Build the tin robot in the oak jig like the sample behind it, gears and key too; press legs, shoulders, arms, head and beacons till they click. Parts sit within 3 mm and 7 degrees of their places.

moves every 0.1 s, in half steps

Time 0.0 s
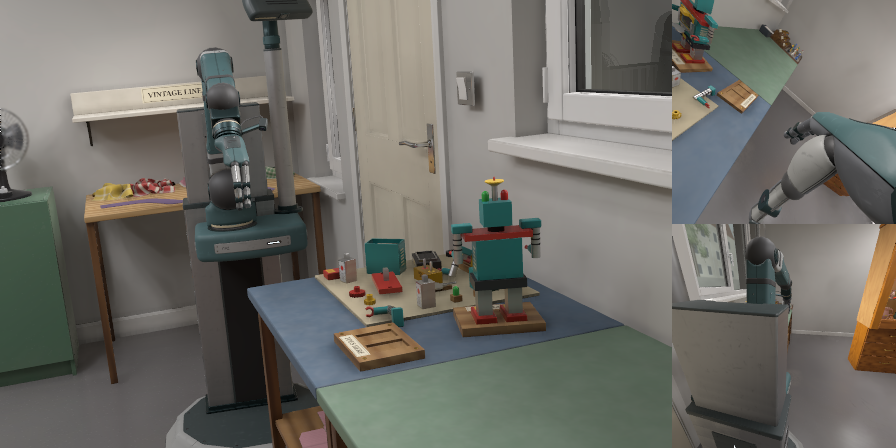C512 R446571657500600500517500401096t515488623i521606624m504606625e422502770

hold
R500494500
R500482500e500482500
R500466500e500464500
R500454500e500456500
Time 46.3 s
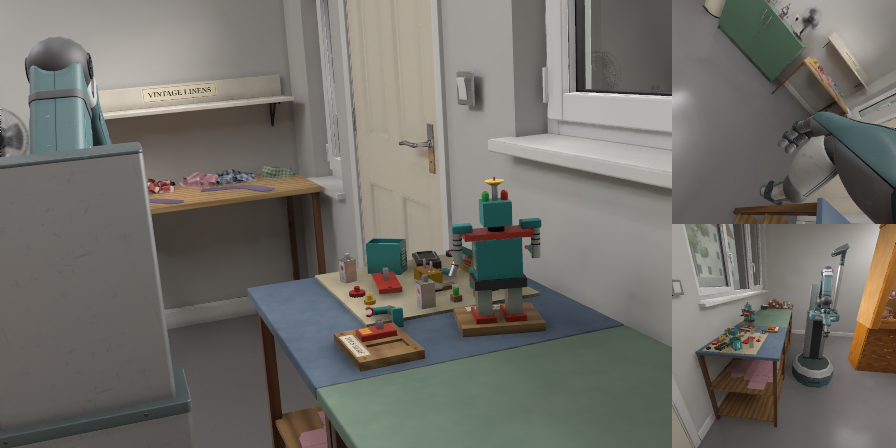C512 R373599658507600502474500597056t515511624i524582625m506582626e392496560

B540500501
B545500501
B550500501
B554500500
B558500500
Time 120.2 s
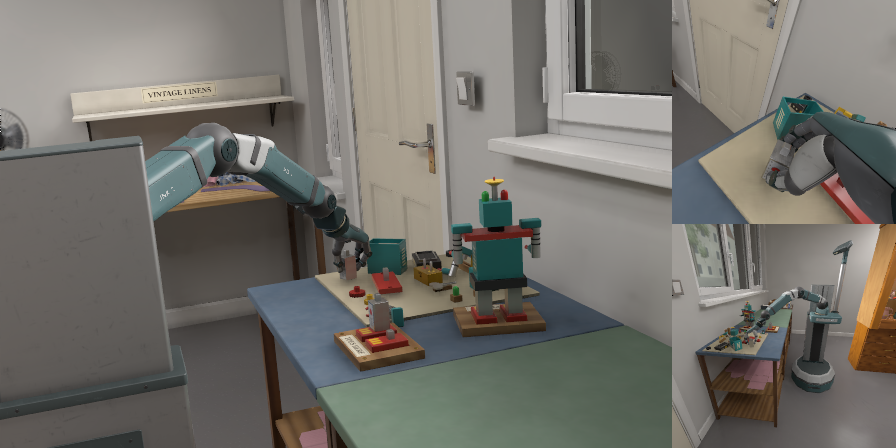C512 R499623696482594530586500551027t515526624i524568626m507569625e441537597

R492462451500504500500
R486478421500506500500
R482486404500506500500
R483488400500506500500
R483490400499508502500
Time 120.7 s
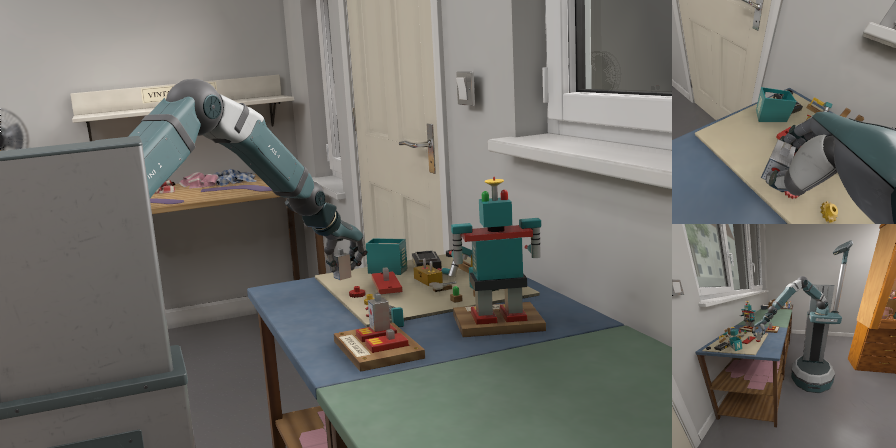C512 R495618673484594532589499546027t515526625i524568626m507569625e438517587

R481490398499508502500
R481490398499508502500
R483490400497508501500
R484490398497510501500
R483490400499510502500
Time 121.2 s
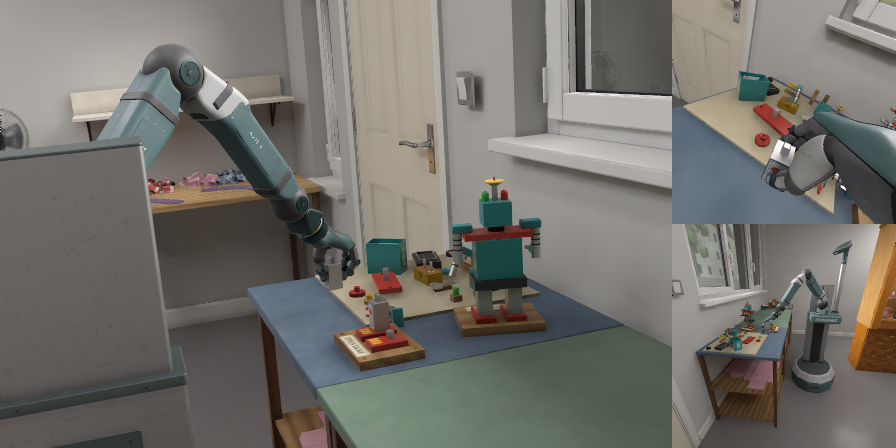C512 R490615645487594533592500538027t515526625i524568626m507569625e434502573

R483490400500510500500
R483492400500512500500
R485492401499512502500
R486490409497512501500
R488492427497510501500
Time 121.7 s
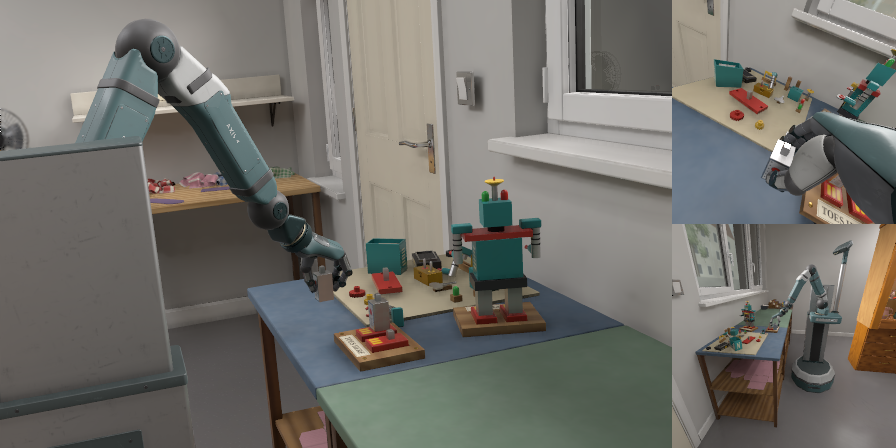C512 R486612620490593534596500528027t515526625i524568626m507569625e428492559

R493496450499508502500
R497500472
hold
R501500498
hold
B499500500
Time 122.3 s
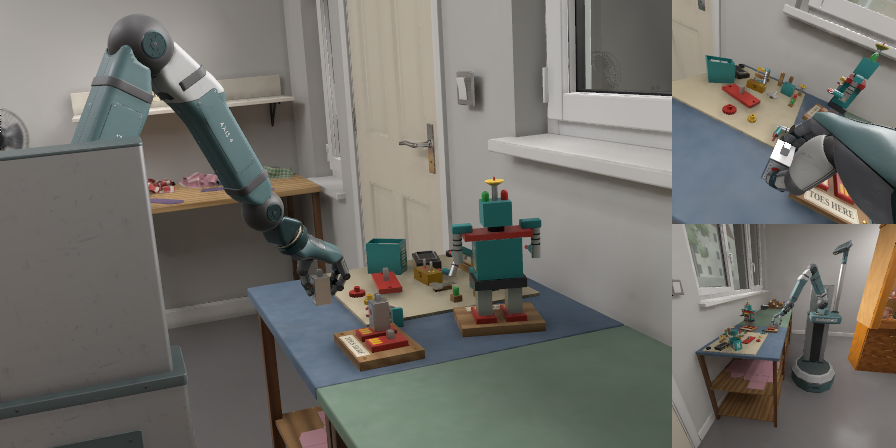C512 R485612615491594534597500525027t515526625i524568626m507569625e426490556

B492500500
B479500501
B465500502
B453500502
B446500502
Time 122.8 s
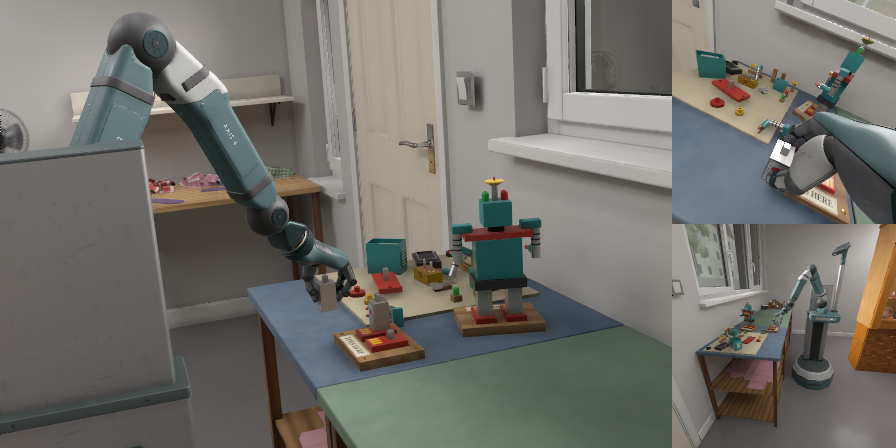C512 R489612602491594534597500526027t515526625i524568626m507569625e430490542

B442500503
B442500503
B447500503
B456500502
B467500501
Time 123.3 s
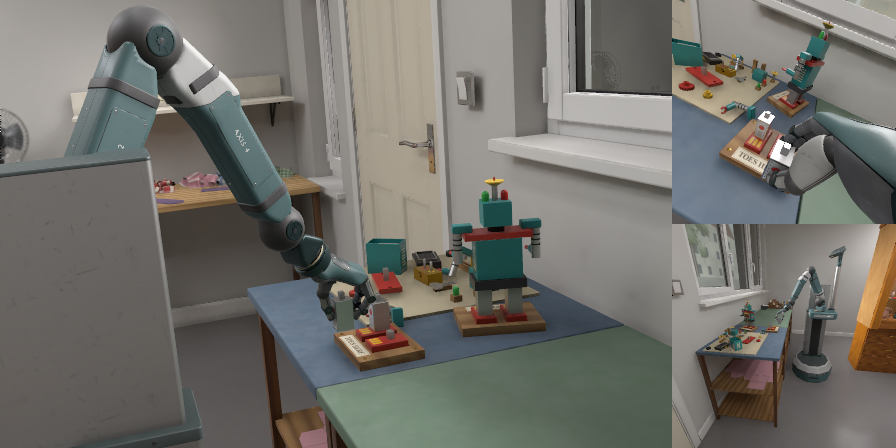C512 R496612574490594534596500526027t515526625i524568626m507569625e437490515

B481500501
hold
hold
hold
hold
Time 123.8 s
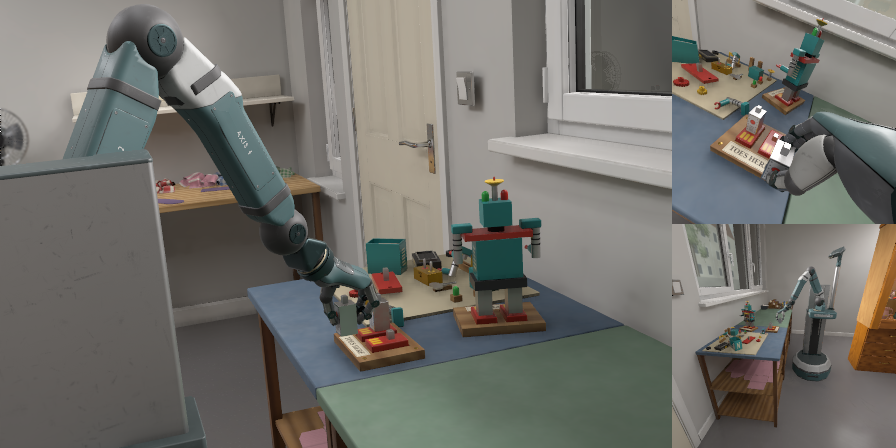C512 R497612570490594534596500527027t515526625i524568626m507569625e439490510

hold
hold
R526500518500502500500
R554498535
R571500544500504500500
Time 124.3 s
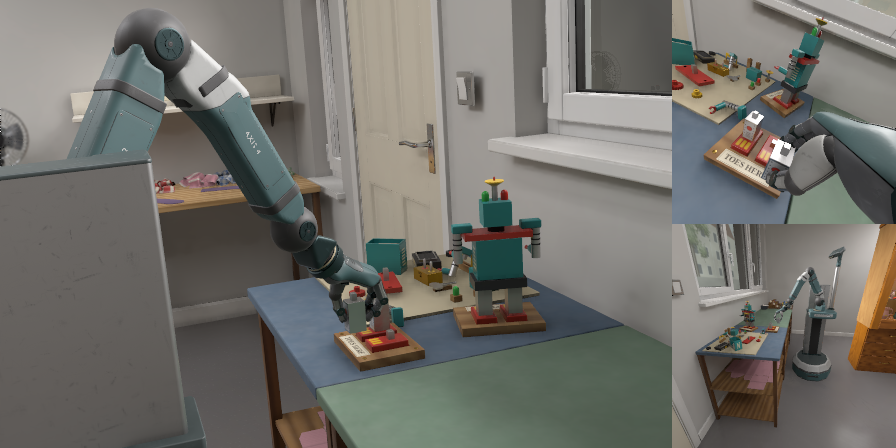C512 R503612574490594534597501526027t515526625i524568626m507569625e442492512

R575498547502504501500
R562498538
R545498526500502500500
R523498513
hold
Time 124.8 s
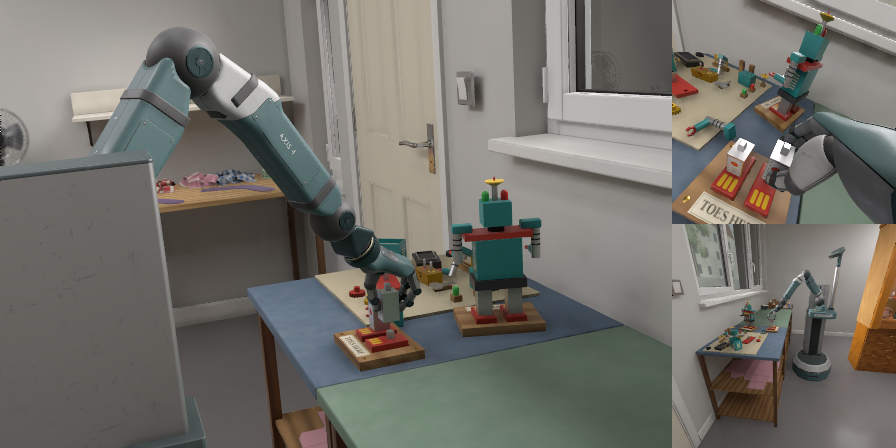C512 R517612583490593534597502523027t515526625i524568626m507569625e449498517

hold
hold
hold
R500516500501500498500
R498530499
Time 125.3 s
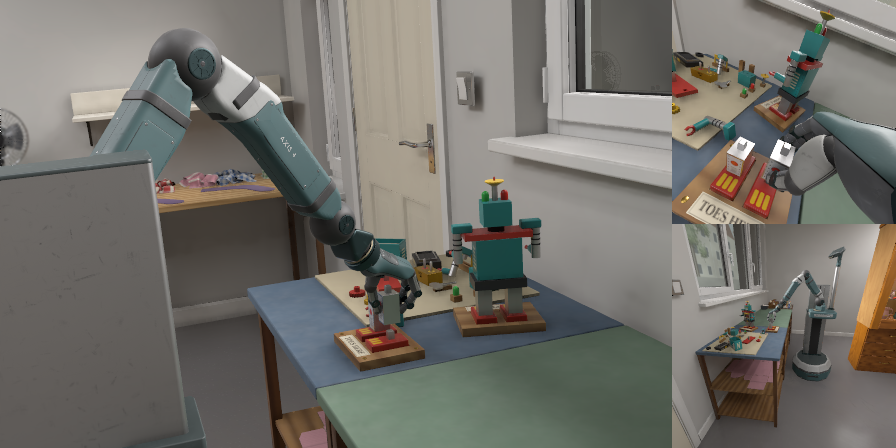C512 R517614583491593535597501524027t515526625i524568626m507569625e450498518

R498528499
R500516500
R500508500
R500506500
R500504500
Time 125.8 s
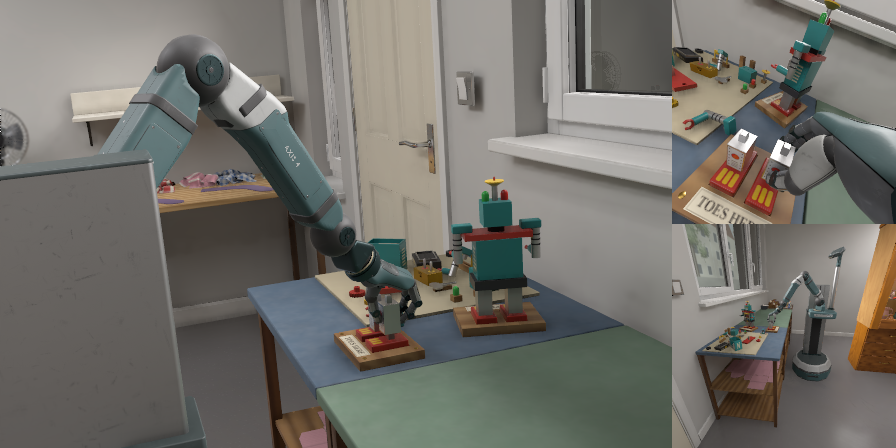C512 R517618583491593535597501524027t515526625i524568626m507569625e452501520

hold
hold
R500512500502502501500
R497522501
R499516502t503516496i498489497
